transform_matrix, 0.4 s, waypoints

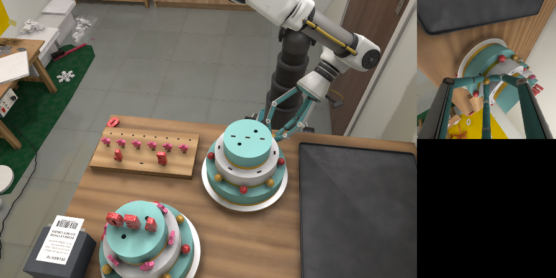R 467 -19 933, 58 -46 -67, 58 -35 74, 13, tips 0 -13 199, 12 6 199, -11 6 199. Base. Camera 1036 -24 1638, -58 -19 -79, -27 96 -4
matrix: 0.579 0.576 0.577 0.467 0.813 -0.354 -0.462 -0.019 -0.061 0.737 -0.673 0.933; gripper: 0.013; thumb: 0.000 -0.013 0.199; index: 0.012 0.006 0.199; middle: -0.011 0.006 0.199
base: 0.000 0.000 0.000

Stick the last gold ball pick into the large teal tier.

matrix: 0.579 0.575 0.578 0.468 0.813 -0.354 -0.462 -0.020 -0.061 0.737 -0.673 0.930; gripper: 0.000; thumb: 0.000 -0.005 0.197; index: 0.003 0.001 0.196; middle: -0.002 0.000 0.196
